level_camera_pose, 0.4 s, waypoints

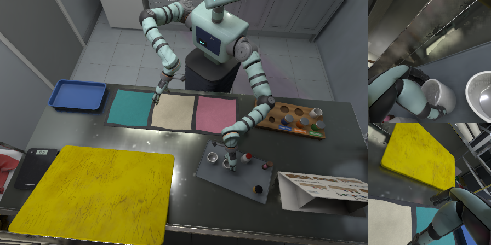R -105 861 573, 0 100 0, -68 0 -73, 81, tips 13 -10 103, 18 89 104, 3 90 105. L 252 1007 245, 0 100 0, -31 0 95, 47, tips 13 -10 105, 18 -70 105, 3 -69 105. Base. Camera 1055, 1 90 44, 100 -1 0
R474715393500600500432500427081t500500500i500500500m500500500 L563752311500600500469500595047t500500500i500500500m500500500 B500500500

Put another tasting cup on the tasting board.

L563746311500600500470500595032t501483498i499512499m500506499
